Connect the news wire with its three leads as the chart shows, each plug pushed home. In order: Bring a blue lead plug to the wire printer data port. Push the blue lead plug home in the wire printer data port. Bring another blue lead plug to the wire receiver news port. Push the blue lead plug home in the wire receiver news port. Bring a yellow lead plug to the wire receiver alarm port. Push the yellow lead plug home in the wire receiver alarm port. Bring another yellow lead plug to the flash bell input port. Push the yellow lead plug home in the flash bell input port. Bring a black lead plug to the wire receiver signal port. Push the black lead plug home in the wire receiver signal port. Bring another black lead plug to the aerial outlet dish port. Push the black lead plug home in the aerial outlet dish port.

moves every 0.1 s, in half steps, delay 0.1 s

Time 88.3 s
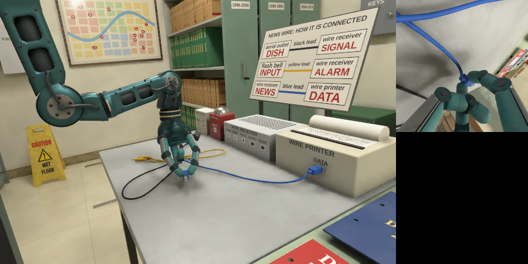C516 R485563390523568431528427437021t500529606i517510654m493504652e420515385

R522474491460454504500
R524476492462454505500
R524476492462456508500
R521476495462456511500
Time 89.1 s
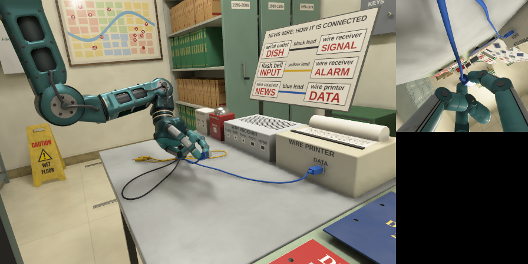C516 R495553388563535430556418509021t500529606i517510654m493504652e419515386

R517488502458462518500
R516490504458464518500
R516492507458464521500
R514496508458466521500
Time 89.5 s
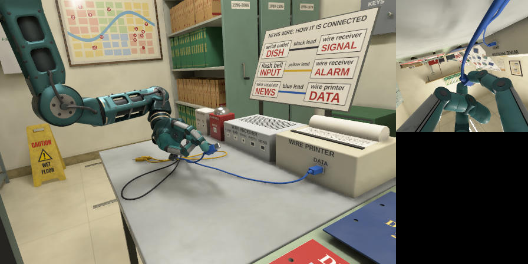C516 R500550389578524442558437551021t500529606i517510654m493504652e418515386

R513498507457468522500
R513500507455470521500
R513502507454470522500
R512504508454472522500
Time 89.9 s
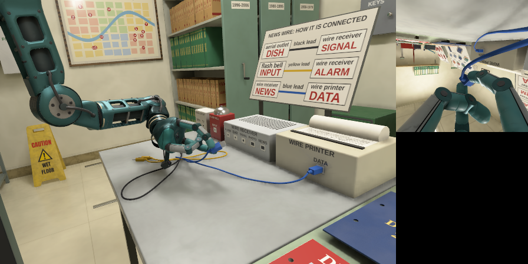C516 R502549391585521452552462576021t500529607i517510654m493504652e417515386

R510506510454474522500
R509508508452476524500
R509508508451478522500
R507510510451480522500
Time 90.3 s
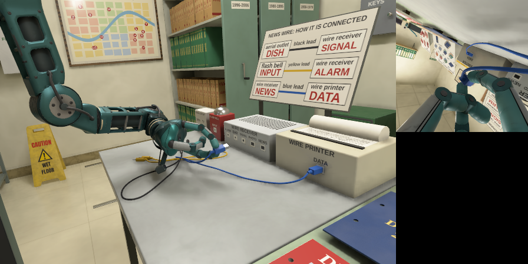C516 R504551393590521461540499592021t500529606i517510654m493504652e417515386

R507510510452482521500
R504506504469488512500
R501502501487494505500
hold
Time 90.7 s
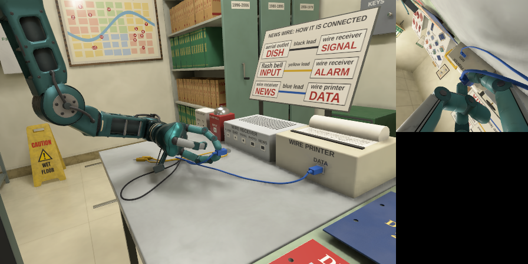C516 R506552394591522465528528592021t500529606i517510654m493504652e418515387

hold
hold
hold
hold
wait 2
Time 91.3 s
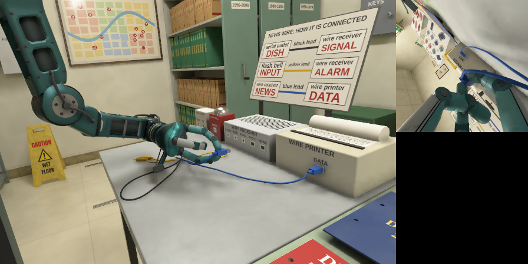C516 R506552394591522465528528592021t500529606i517510654m493504652e418515387

hold
B508500500
B523500500
B540500501
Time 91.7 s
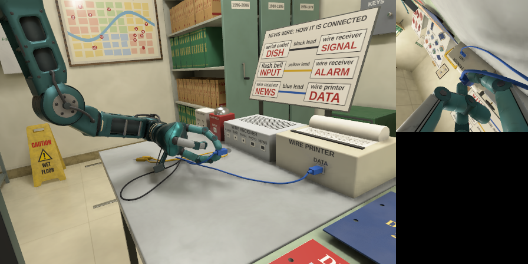C516 R507552395591522465529528592021t500529606i517510654m493504652e419515387

B549500501
B550500501
B542500501
B527500501
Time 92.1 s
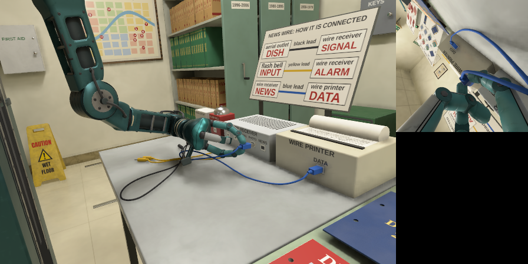C516 R527553406591522465528528592021t500529606i517510654m493504652e438515398

hold
hold
hold
hold
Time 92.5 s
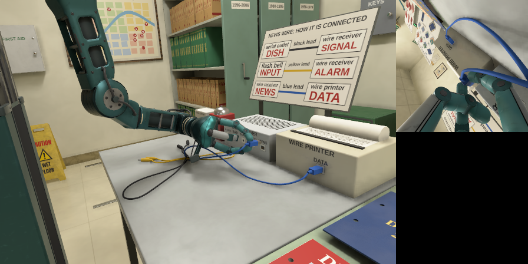C516 R528552406591522465528528592021t500529606i517510654m493504652e440515399

hold
hold
hold
hold
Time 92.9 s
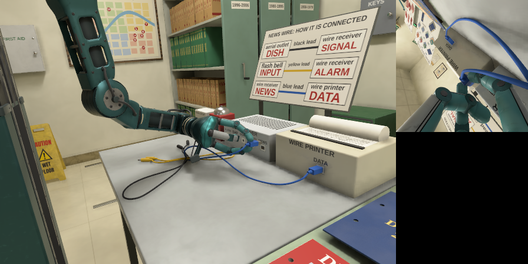C516 R528553406591522465528528592021t500529607i517510654m493504652e440515399

hold
hold
hold
R503518503
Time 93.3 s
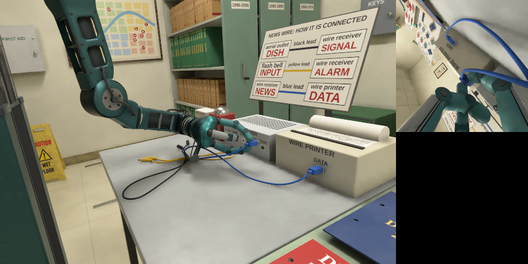C516 R528552406591522465528528592021t500529606i517510654m493504652e440515399

R503536503
R503540503
R503532503500500503500
R503518503
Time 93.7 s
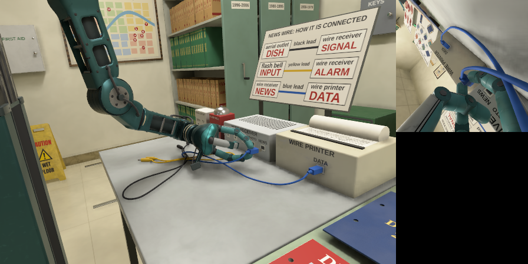C516 R529559407591522465528528592021t500529606i517510654m493504652e444515403

hold
hold
hold
hold
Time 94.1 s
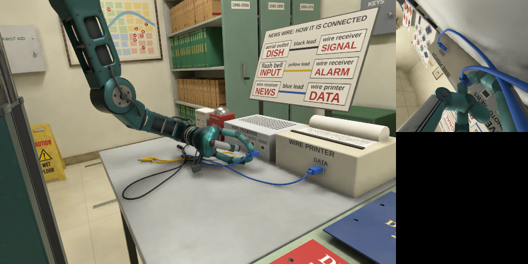C516 R529560407591523465528528592021t500529606i517510654m493504652e444515403

R499500518499496499500
R499502535498494496500
R500502544498494496500
R500502538497494497500
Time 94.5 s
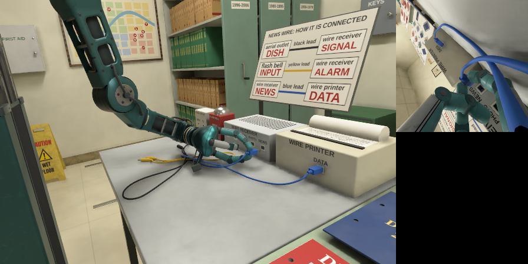C516 R529560411592521467526528592021t500529606i517510654m493504652e445514405

R499500524
hold
hold
hold
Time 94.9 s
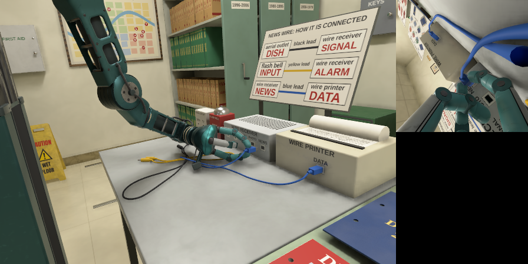C516 R528560416593520469524529592021t500529607i517510654m493504652e447513409

R501502501
hold
R504500504
R509500503
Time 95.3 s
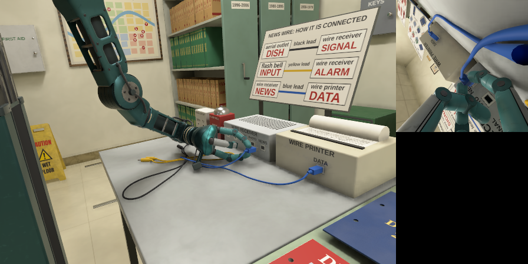C516 R529561416593520469524529592021t500529606i517510654m493504652e448513409

R528500505
R543500507
R536498512
R517500511
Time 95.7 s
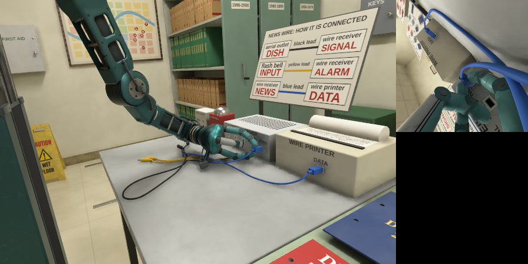C516 R534561417593520469525530592021t500529606i517510655m494503651e452512413

R509500508i493496496m503498497
Rt500500498i491495495m504498496
R507500507t500500497i489494494m505497495
Ri485491493
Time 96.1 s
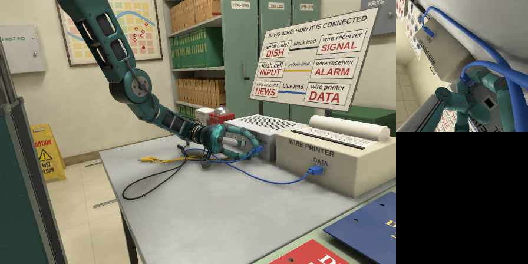C516 R535561417593520469525530592021t500529605i519511654m495503650e454511415

Rm506496496
Rm507496497
hold
hold
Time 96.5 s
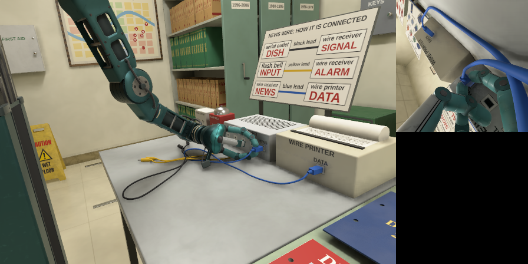C516 R535561418593520469525530592021t500529604i519511654m495503650e454511415

hold
Rt500500502i502501500m497502501
Rt500499500i503502500m493504500
Rt500499499i504502500
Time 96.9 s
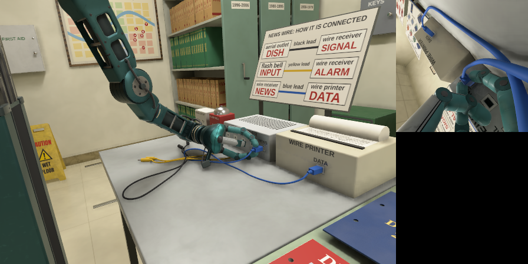C516 R535561418593520469524530592023t500529605i520512654m494504650e454511415

Ri504502500m493504500
Ri503502500m492505501
Ri502501500m493504501
Rt500501501m495503501
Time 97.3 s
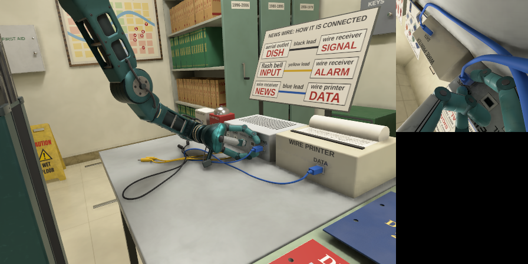C516 R536560418593520469524529593030t500528603i521512654m486508650e454511415

Ri500500501
Rt500501502i499500500
Rt500501502i498499500
Rt500500502i498499500
Ri498499500
R499500499503502500500
R494500500514504502500i499499499
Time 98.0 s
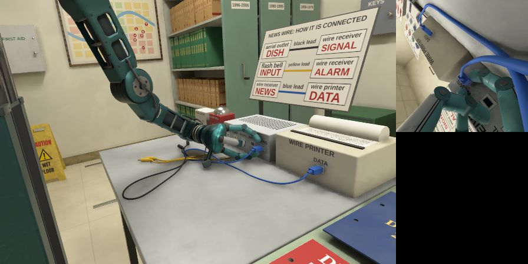C516 R536561418593520469524529593032t500529606i520511654m482510651e454511415

R489500500528508505500i500500498
R486500500534510508500
R487500499534510508500i501501499
R489498497534510505500i502501500m500500501
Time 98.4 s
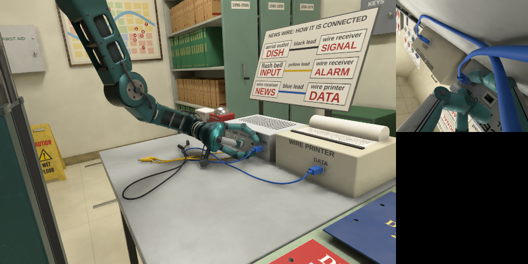C516 R534561418591528469528515595031t500529606i519511653m482510651e450512411

R490498496534510505500m499500501
R491498495533512503500i502501500
R493498493530512504500
R496498493528512502500m500500501
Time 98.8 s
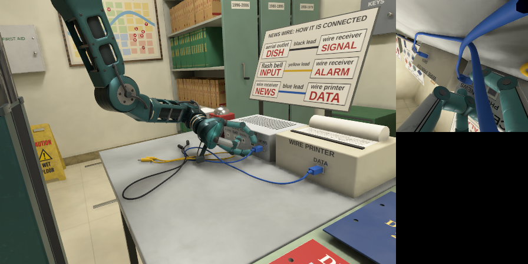C516 R531561418587539470535493593033t500529606i521512653m482511652e446514405

R496500493528512502500
R497502492528512502500
R498504490527512501500
R501508490527512501500
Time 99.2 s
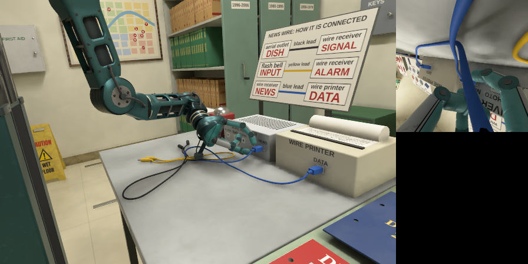C516 R530561416584547472544473586034t500529606i522513653m482511653e444515402

R503508491526512502500
R503506494516508501500
hold
hold
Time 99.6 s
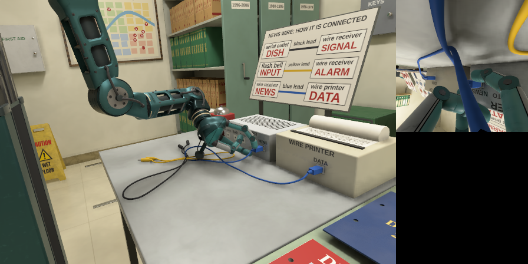C516 R531563414581552473550462578034t500529606i522513653m482511653e444515401

hold
hold
hold
hold
